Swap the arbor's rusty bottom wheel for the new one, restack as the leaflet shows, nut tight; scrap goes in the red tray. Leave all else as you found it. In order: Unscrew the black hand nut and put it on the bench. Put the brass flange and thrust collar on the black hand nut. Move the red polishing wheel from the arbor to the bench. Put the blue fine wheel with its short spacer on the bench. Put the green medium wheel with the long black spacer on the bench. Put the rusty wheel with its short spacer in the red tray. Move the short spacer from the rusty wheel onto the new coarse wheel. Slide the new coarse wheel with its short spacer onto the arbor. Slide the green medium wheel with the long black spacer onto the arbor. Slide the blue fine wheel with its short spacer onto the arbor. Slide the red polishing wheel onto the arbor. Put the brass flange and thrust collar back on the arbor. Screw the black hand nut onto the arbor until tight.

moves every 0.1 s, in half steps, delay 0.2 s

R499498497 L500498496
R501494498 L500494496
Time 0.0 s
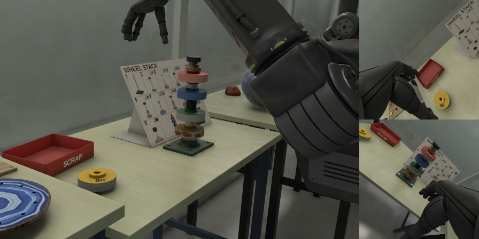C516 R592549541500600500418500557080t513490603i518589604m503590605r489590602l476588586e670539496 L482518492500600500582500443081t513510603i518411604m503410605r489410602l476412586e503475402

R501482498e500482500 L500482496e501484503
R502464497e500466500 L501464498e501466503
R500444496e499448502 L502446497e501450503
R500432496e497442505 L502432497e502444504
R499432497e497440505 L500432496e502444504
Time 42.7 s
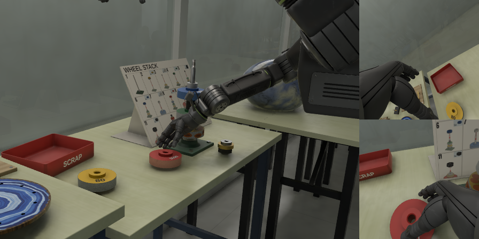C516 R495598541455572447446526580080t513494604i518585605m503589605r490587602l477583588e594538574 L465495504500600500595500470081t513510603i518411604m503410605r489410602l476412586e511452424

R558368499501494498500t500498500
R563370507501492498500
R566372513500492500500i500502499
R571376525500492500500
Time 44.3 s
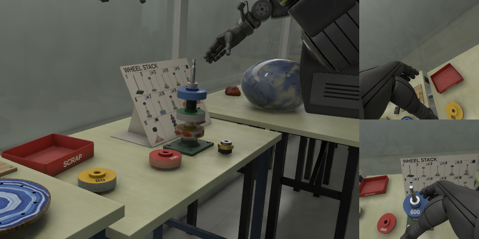C516 R530534576463573443437524574080t513489603i518588604m503589605r490590602l476588586e634485567 L465495504500600500595500470081t513510603i518411604m503410605r489410602l476412586e511453424

R418606506
R433610489503498499500
R449606480
R467590481
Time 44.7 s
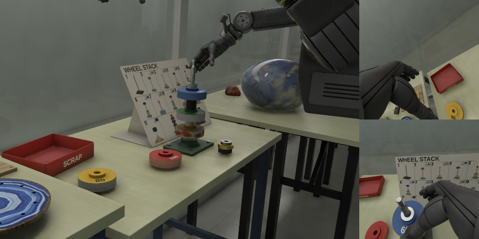C516 R518547585465574442435525572080t513489603i518589604m503589605r490590602l476588586e621497576 L465496504500600500595500470081t513510603i518411604m503410605r489410602l476412586e511452424

R482570483502500501500
R493544489
hold
hold
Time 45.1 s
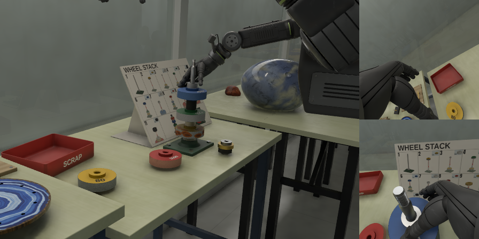C516 R511563582465574442434525571080t513489603i518588604m503589605r490590602l476588586e614505579 L465495504500600500595500470081t513510603i518411604m503410605r489410602l476412586e511452424

R502500497
hold
hold
Rt500507502i500495501m500495500r500494500l500496502
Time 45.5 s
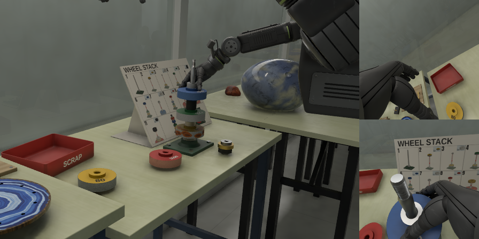C516 R510565582465574443434524571080t513489603i518588604m503589605r490590602l476588586e613506579 L465495504500600500595500470081t513510603i518411604m503410605r489410602l476412586e511452424

Rt500513502i500489501m500489500r500488500l500492504
Rt500504501i500489500m500489500r500488500l500492504
Rt501500501i500504499m500498500r500495500l500497502
Rt502508503i500503500r500500501
Rt502521504i500495502m500496500r500502500
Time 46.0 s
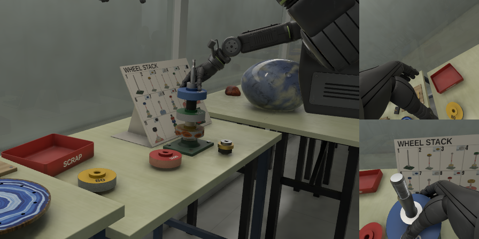C516 R511565582465574443434524571076t511493603i518581606m503583605r490580602l476581589e613506579 L465495504500600500595500470081t513510603i518411604m503410605r489410602l476412586e511452424

Rt502532502i499484503m500493500r500498500l500501499
Rt501530501i499486502m501490500r500496500
Rt501529500i499485501m501488500r500494501l500501500
Rm501487500r501493501
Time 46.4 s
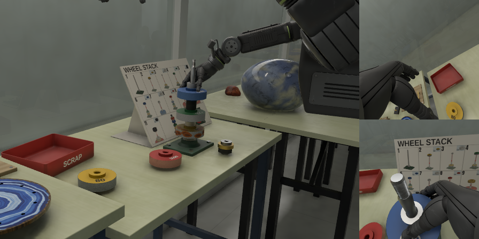C516 R511565582465574443434524571071t512499606i518582606m503584605r489581602l477579590e613506579 L465495504500600500595500470081t513510603i518411604m503410605r489410602l476412586e511452424

R499490497m500488500
R499474497t500529500r501495500
R499446497500498500500
R500416496500496500500
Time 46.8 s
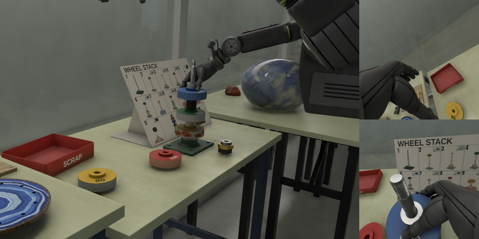C516 R510565582465574443434524571069t513499606i517580606m503582605r489580603l477580590e613506579 L465495504500600500595500470081t513510603i518411604m503410605r489410602l476412586e511452424

R502394497
R501378498500496500500
R502376497500496500500t504528501
R501374498500494500500
